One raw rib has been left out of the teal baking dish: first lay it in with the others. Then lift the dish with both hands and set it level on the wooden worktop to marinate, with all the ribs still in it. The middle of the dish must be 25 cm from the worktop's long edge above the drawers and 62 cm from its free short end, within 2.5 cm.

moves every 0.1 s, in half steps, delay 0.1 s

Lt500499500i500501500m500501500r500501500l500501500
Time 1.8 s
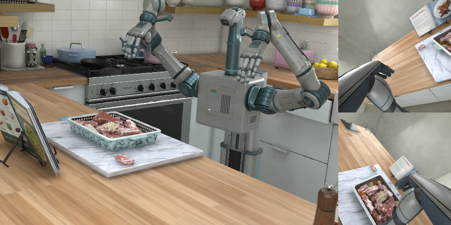C514 R475566745501600499448500415093t515490622i521603619m504605623r487605619l472601598e479561842 L571573690501600500553499585093t515510622i521397619m504395623r487394619l472398598e642589714

L493504499t500488500i500511503m500512500r500512500l500508504
L483508494499502499500
L465518487496506499500t500489500m500512500r500511500
L443526480494508497500t500493500i500508502m500504500r500509500l500505502
L427536474492512497500i500506501m500505500r500504500l500506502
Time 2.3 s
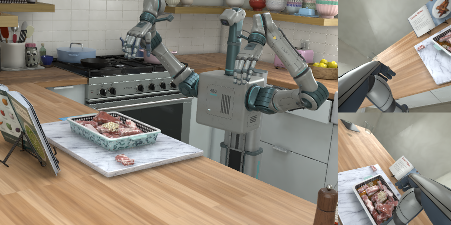C514 R475566745500600499448500415093t515490622i521603619m504605623r487605619l472601598e479561842 L566576688502600498555501584075t515498622i521407622m504408623r488407620l472406602e640590712

L415542471490514496500t500497500m500505500r500504500
L408546470489514494500t500498500m500504500
L405546467487514496500t500498500l500497499
L407546469489514497500t500498500i500503500m500501500l500500501
L407546469489514497500t501488499i500508500m500504499
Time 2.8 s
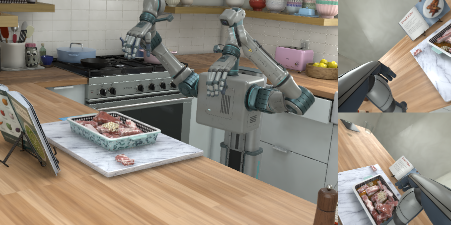C514 R475566745500600499448500415093t515490622i521603619m504605623r487605619l472601598e479561842 L540588679506599487566505575065t515493622i521413623m504413623r488412620l472410604e622595706

L407546469487514496500t500496500i500502501m500502500
L407546469487514496500t500502500i500497500m500499500
L408546467487514496500
L405548467489514494500
L408546467489514497500
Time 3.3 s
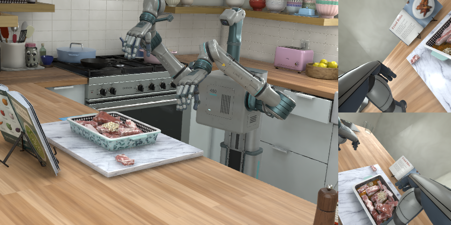C514 R475566745500600499448500415093t515490622i521603619m504605623r487605619l472601598e479561842 L514601670509597477576509564063t515492622i521413623m504413623r488412620l472412605e604600705

L408544467489514497500
L410546469487514496500
L410546469487514496500
L411546467489514497500
L418548469489512497500
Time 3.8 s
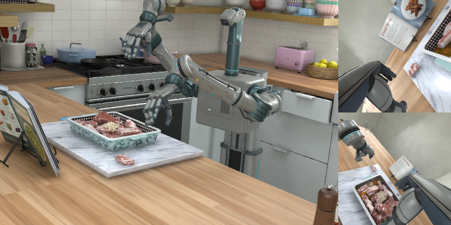C514 R475566745500600499448500415093t515490622i521603619m504605623r487605619l472601598e479561842 L490613661509594467584511553064t515492622i521413623m504413623r488412620l472412605e584605710

L429552469492510497500
L444554469493506499500
L456556473496504501500
L469550477
L479538482
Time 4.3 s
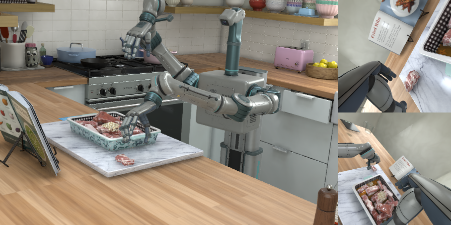C514 R474566745500600499448500415093t515490622i521603619m504605623r487605619l472601598e480561842 L476627654508592462587512547064t515492622i521413623m504413623r488412620l472412605e571607717

L487526487
L493514493
hold
hold
L501498499499500499500
hold
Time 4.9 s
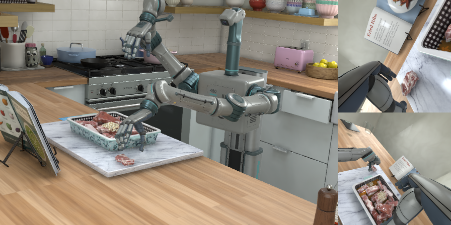C514 R475566745501600499448500415093t515490622i521603619m504605623r487605619l472601598e479561842 L473632652508592462587512547064t515492622i521413623m504413623r488412620l472412605e566608720

L499502501
L497506500
L496512499
L494522497
L494532494
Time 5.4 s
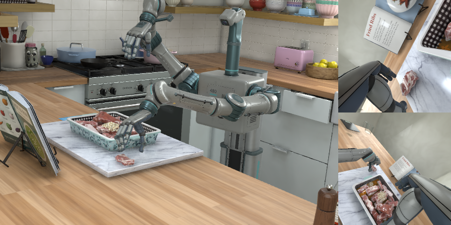C514 R475566745501600499448500415093t515490622i521603619m504605623r487605619l472601598e479561842 L473633652508592461587512547064t515492622i521413623m504413623r488412620l472412605e565608721

L494534494
L496530499
L497522500
L500514500
hold
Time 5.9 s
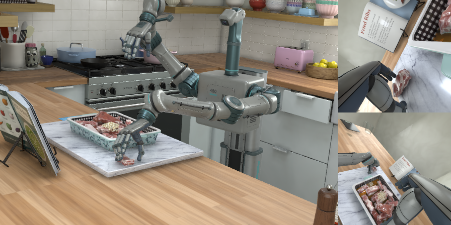C514 R475566745501600499448500415093t515490622i521603619m504605623r487605619l472601598e479561842 L471641651508592461587512547064t515492622i521413623m504413623r488412620l472412605e564611722

hold
L500504497
hold
hold
Lt501495500i500503500m500505500r500504500l500504501
hold
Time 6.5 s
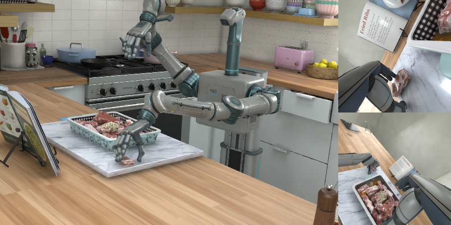C514 R475566745501600499448500415093t515490622i521603619m504605623r487605619l472601598e479561842 L471641651508592462587512547064t514492622i521413623m504413623r488412620l472412605e564611722

Lm500505500
Li500503500m500505500r500504500
Li500503500m500505500r500504500
Lt501497500i500503500m500505500r500504500
Lt501496500i500503500m500505500r500505500l500495499
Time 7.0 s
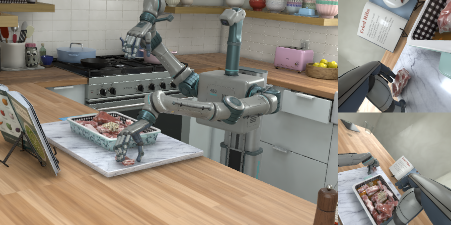C514 R475566745501600499448500415093t515490622i521603619m504605623r487605619l472601598e479561842 L472641651508592462587512547054t514489622i521418623m504421623r488419620l472416606e564611722

Lt501495500i500503500m500505500r500505500
Lt501495500i500503500m500505500r500505500
Lt501495500i500503500m500505500r500506500
Li500504500m500505500r500506500
Lt501496500i500505500m500505500r500506500
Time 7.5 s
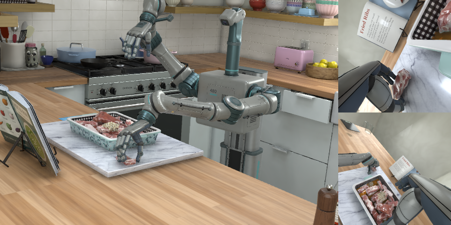C514 R475566745500600499448500415093t515490622i521603619m504605623r487605619l472601598e479561842 L472641651508592462587512547044t514484622i521422623m504428623r488426620l472411604e564611722

Lt501502500i500506500m500505500r500506500
Lt501502500i500507500m500505500r500506500
Li500507500m500505500r500506500
Lm500505500r500506500
Li500501500m500505500r500506500
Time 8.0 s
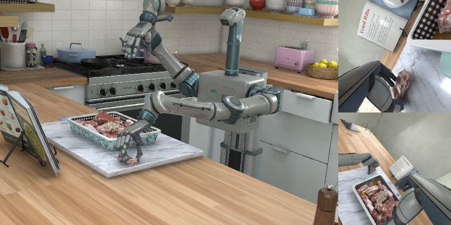C514 R475566745501600499448500415093t515490622i521603619m504605623r487605619l472601598e479561842 L471641651508592461587512547037t514484622i521430623m504435623r488435620l472411604e564611722

Lt501497500i500504500m500500499
Lt501492499i500506499m500500499
Lt502487498i500509498m500502498
Lt502487498m500503499l500501500
Lt502486498i500509499m500505499r500501500
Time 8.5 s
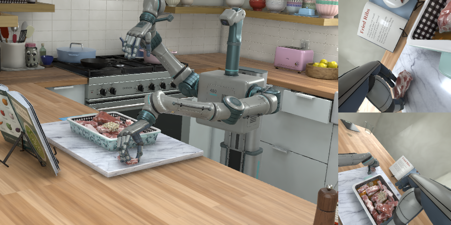C514 R475566745501600499448500415093t515490622i521603619m504605623r487605619l472601598e479561842 L472641651508592462587512547033t514483622i521433623m504437622r488441620l472411604e564612722

Lt502489498i499507499l500499500
Lt502491499i499506499m500504499l500496499
Lm500503499
Ll500499500
hold
L500498500
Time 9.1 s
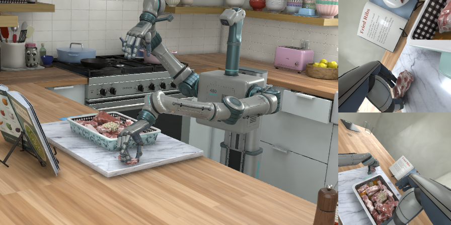C514 R475566745501600499448500415093t515490622i521603619m504605623r487605619l472601598e479561842 L471641651508592461587512547033t514483622i521434623m504438623r488442620l472409603e564612722

L501490501
L503476506
L504460513
L503446523
L501438533
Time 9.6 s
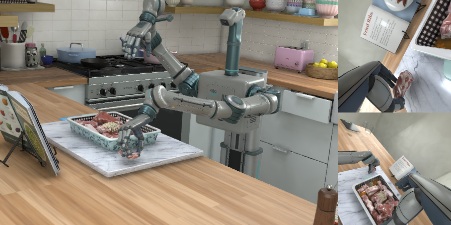C514 R475566745501600499448500415093t515490622i521603619m504605623r487605619l472601598e479561842 L472633654508592461587512547033t514484622i521434623m504438623r488442620l472409604e566609720

L494442548500502503500t500489498
L486456562500504503500t500487498i500506499
L474474576500508503500t501486497i500507498m500503499e503504497
L466488582500508503500e496508504
L462496589500510503500e493510507
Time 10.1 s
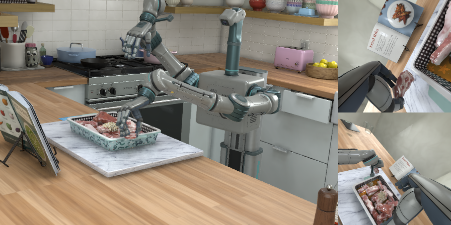C514 R475566745501600499448500415093t515490622i521603619m504605623r487605619l472601598e479561842 L467623671504592461589515543032t514482622i521433623m504437623r488442620l472409604e568608718

L460500590500510503500i500508499m500504499
L463500585499508504500
L467500575499508504500
L476500558500506503500t501490498
L483500540501504501500t501492499i499506499m501503499
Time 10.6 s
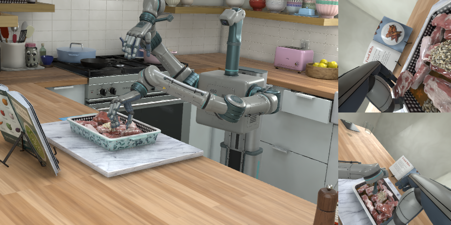C514 R475566745501600499448500415093t515490622i521603619m504605623r487605619l472601598e480561842 L458623691498591459592518536032t514482622i521434623m504438623r488442620l472409604e565610721

L491500520t501491499
L497500506500502500500i500505499
Li500504499
hold
hold
L499502501
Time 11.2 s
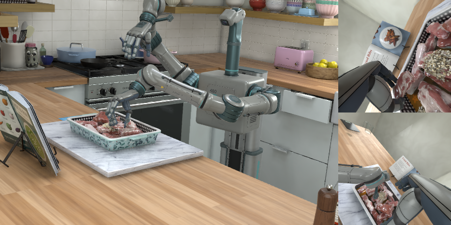C514 R475566745501600499448500415093t515490622i521603619m504605623r487605619l472601598e479561842 L456623695497591460592518535032t514483622i521434623m505438623r488442620l472409604e564610722

L499506501499502501500e501516499
L499514501496504504500e504528496
L499520501497506506500e510534493
L499524501497506506500e509536494
L499526501497506506500e511536494
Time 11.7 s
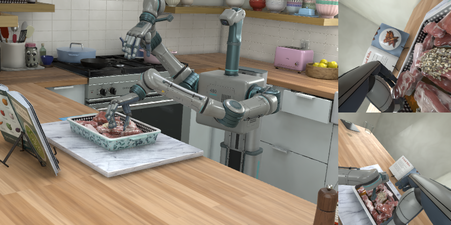C514 R475566745501600499448500415093t515490622i521603619m504605623r487605619l472601598e479561842 L456627695492590458593522530032t514483622i521434623m505438623r488442620l472409604e565617721

L499522501497504503500e504526499
L499520501499502501500t502489498e503520500
L500514503t502488498i500505499e503514500
L500508500t502487498i500506499
L500504500t502486498m500504499
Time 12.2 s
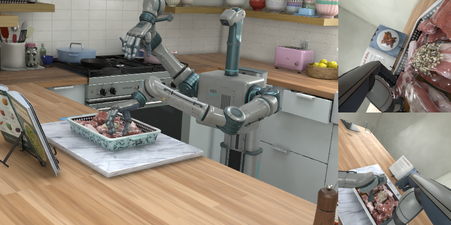C514 R475566745501600499448500415093t515490622i521603619m504605623r487605619l472601598e480561842 L456632695490590457593525528032t514483622i521434623m505437623r488442620l472409604e566621721

hold
Lt502488497i499508498
hold
hold
hold
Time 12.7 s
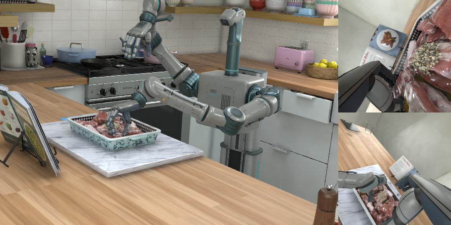C514 R475566745501600499448500415093t515490622i521603619m504605623r487605619l472601598e479561842 L456632695490590457593524528032t515482622i521434623m504438623r488442620l472409604e566622721

hold
hold
hold
Lt500493499i500504499m500502499
Lt500499500i500501500m500501500
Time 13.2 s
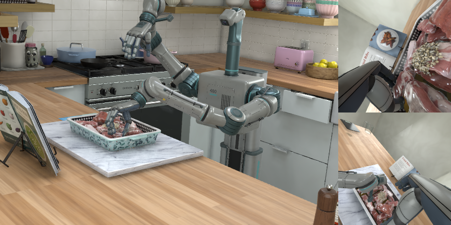C514 R475566745501600499448500415093t515490622i521603619m504605623r487605619l472601598e479561842 L456632695490590457593524528032t515482621i521434623m504438623r488442620l472409604e566622721

Lt500502500i500498500m500498500r500498500l500498499
Lt500504500i500496500m500496500r500495500l500496499
Lt500507500i500488500m500491499r500492499l500494497
Lm500485499r500481500l500497499
Lt500503500l500501501
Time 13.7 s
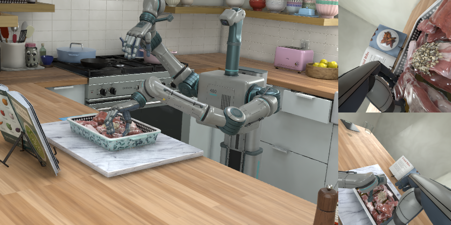C514 R475566745501600499448500415093t515490622i521603619m504605623r487605619l472601598e479561842 L456632695490590457593524528049t515490622i521424623m504428623r488432619l472404601e566622721

Li500498500m500493500l500505502
Lt500499500l500507503
Ll500507503
Ll500506502
Ll500507502
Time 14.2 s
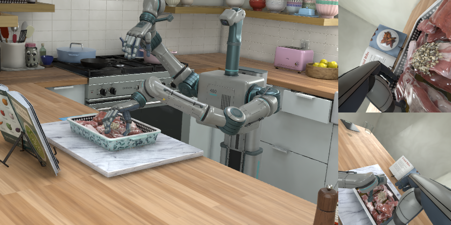C514 R475566745501600499448500415093t515490622i521603619m504605623r487605619l472601598e479561842 L456632695490590457593524528053t515490622i521422623m504421623r488421620l472413605e566622721

Ll501507502
Ll501505501
hold
hold
hold
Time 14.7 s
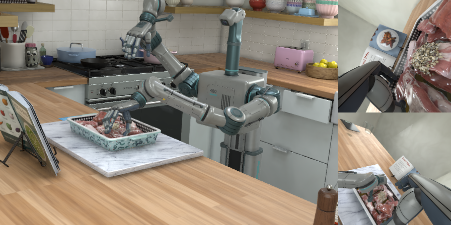C514 R475566745501600499448500415093t515490622i521603619m504605623r487605619l472601598e479561842 L456632695490590457593524528053t515490622i521422623m504421623r488421620l473419607e566622721

hold
hold
hold
hold
hold
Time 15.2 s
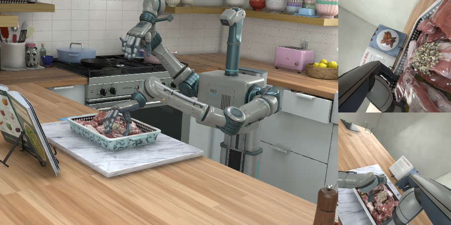C514 R475566745501600499448500415093t515490622i521603619m504605623r487605619l472601598e479561842 L456632695490590457593524528053t515490622i521422623m504421623r488421620l473420607e566622721

hold
hold
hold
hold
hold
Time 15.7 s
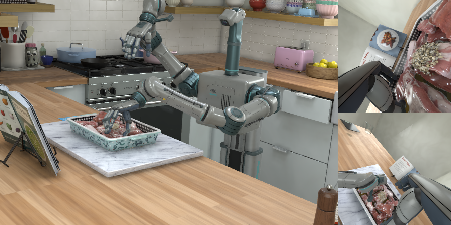C514 R475566745501600499448500415093t515490622i521603619m504605623r487605619l472601598e479561842 L456632695490590457593524528053t515490622i521422623m504421623r488421620l473420607e566622721

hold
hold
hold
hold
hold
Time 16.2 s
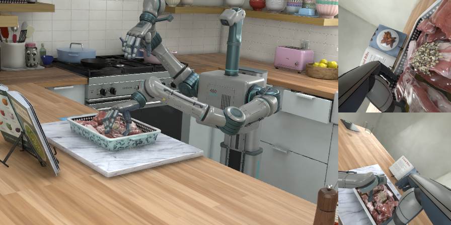C514 R475566745501600499448500415093t515490622i521603619m504605623r487605619l472601598e479561842 L456632695490590457593524528053t515490622i521422623m504421623r488421620l473420607e566622721

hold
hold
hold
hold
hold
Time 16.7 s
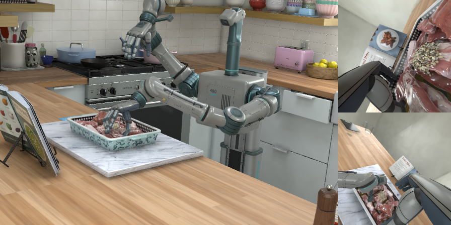C514 R475566745501600499448500415093t515490622i521603619m504605623r487605619l472601598e479561842 L456632695490590457593524528053t515490622i521422623m504421623r488421620l473420607e566622721

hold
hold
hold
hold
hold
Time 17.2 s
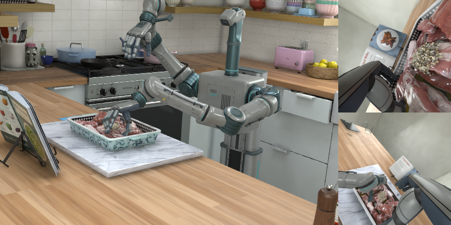C514 R475566745501600499448500415093t515490622i521603619m504605623r487605619l472601598e479561842 L456632695490590457593524528053t515490622i521422623m504421623r488421620l473420607e566622721

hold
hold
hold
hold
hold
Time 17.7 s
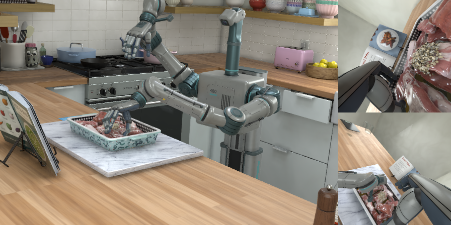C514 R475566745501600499448500415093t515490622i521603619m504605623r487605619l472601598e479561842 L456632695490590457593524528053t515490622i521422623m504421623r488421620l473420607e566622721

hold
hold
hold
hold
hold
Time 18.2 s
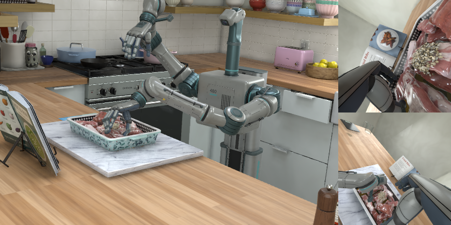C514 R475566745501600499448500415093t515490622i521603619m504605623r487605619l472601598e479561842 L456632695490590457593524528053t515490622i521422623m504421623r488421620l473420607e566622721

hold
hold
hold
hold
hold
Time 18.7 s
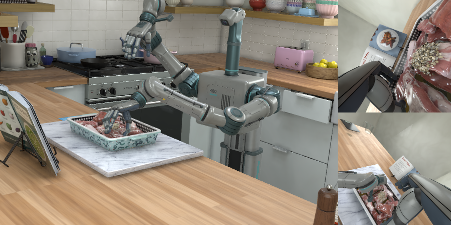C514 R475566745501600499448500415093t515490622i521603619m504605623r487605619l472601598e479561842 L456632695490590457593524528053t515490622i521422623m504421623r488421620l473420607e566622721

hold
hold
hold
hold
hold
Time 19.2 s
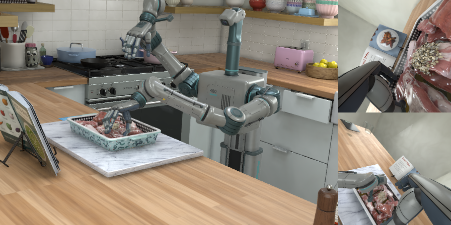C514 R475566745501600499448500415093t515490622i521603619m504605623r487605619l472601598e479561842 L456632695490590457593524528053t515490622i521422623m504421623r488421620l473420607e566622721

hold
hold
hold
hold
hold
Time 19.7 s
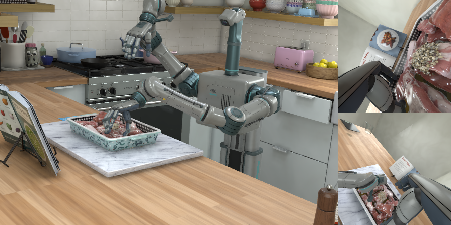C514 R475566745501600499448500415093t515490622i521603619m504605623r487605619l472601598e479561842 L456632695490590457593524528053t515490622i521422623m504421623r488421620l473420607e566622721

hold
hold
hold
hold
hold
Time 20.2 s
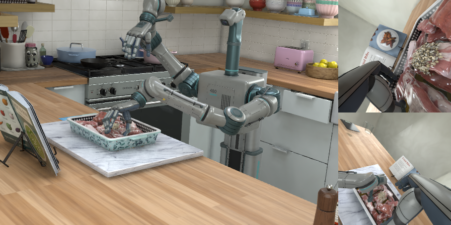C514 R475566745501600499448500415093t515490622i521603619m504605623r487605619l472601598e479561842 L456632695490590457593524528053t515490622i521422623m504421623r488421620l473420607e566622721

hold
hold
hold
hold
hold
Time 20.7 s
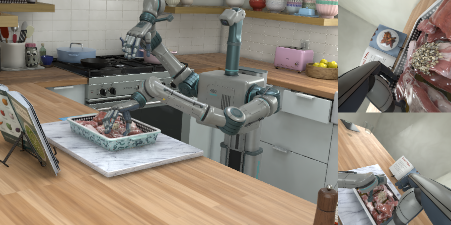C514 R475566745501600499448500415093t515490622i521603619m504605623r487605619l472601598e479561842 L456632695490590457593524528053t515490622i521422623m504421623r488421620l473420607e566622721

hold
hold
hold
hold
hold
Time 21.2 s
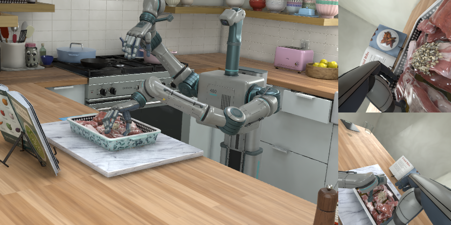C514 R475566745501600499448500415093t515490622i521603619m504605623r487605619l472601598e479561842 L456632695490590457593524528053t515490622i521422623m504421623r488421620l473420607e566622721

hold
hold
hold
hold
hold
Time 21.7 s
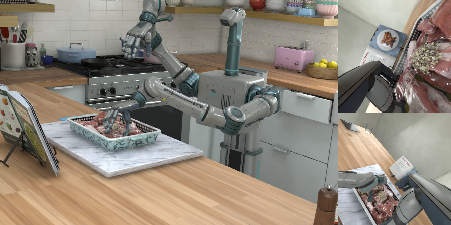C514 R475566745501600499448500415093t515490622i521603619m504605623r487605619l472601598e479561842 L456632695490590457593524528053t515490622i521422623m504421623r488421620l473420607e566622721

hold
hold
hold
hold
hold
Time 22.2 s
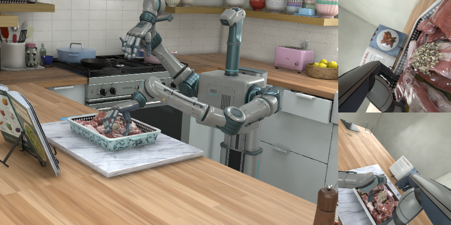C514 R475566745501600499448500415093t515490622i521603619m504605623r487605619l472601598e479561842 L456632695490590457593524528053t515490622i521422623m504421623r488421620l473420607e566622721

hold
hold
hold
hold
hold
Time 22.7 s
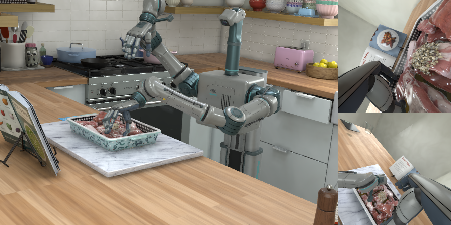C514 R475566745501600499448500415093t515490622i521603619m504605623r487605619l472601598e479561842 L456632695490590457593524528053t515490622i521422623m504421623r488421620l473420607e566622721

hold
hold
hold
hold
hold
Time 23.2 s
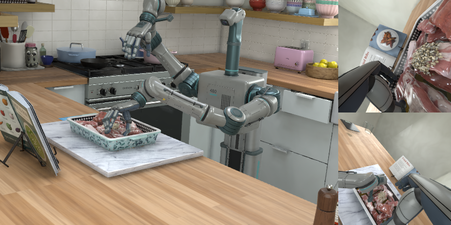C514 R475566745501600499448500415093t515490622i521603619m504605623r487605619l472601598e479561842 L456632695490590457593524528053t515490622i521422623m504421623r488421620l473420607e566622721

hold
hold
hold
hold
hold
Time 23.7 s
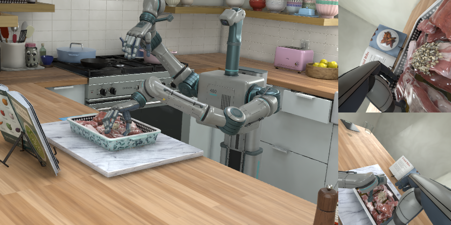C514 R475566745501600499448500415093t515490622i521603619m504605623r487605619l472601598e479561842 L456632695490590457593524528053t515490622i521422623m504421623r488421620l473420607e566622721

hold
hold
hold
R494502500t500509500i500492503m500491500r500491500l500493503 L500494500
R490504501499498501500t500512500i500489503m500488500r500488500l500492504 L500488500
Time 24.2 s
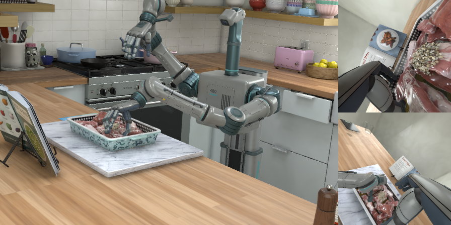C514 R475566745500600499448500415093t515490622i521603619m504605623r487605620l472601599e479561842 L456632695490590457593524528053t515490622i521422623m504421623r488421620l473420607e566622721

R483506500496496501500t500511500i500489503m500488500r500489500 L500478500497502497500
R477506500493494501500t500511500i500489502m500488500r500490499l500497502 L500470500494506494500t500499500
R467508501493494501500t500512500i500490501m500488500r500489500l501495502 L503462497489512491500t500496500
R462512501492494503500t500510500i500488501m500488500r500489500l501494502 L507462493483518489500t500494500
R456514501490492504500t500507500i500487500m500488500r500488500l501492503 L513466487477524483500
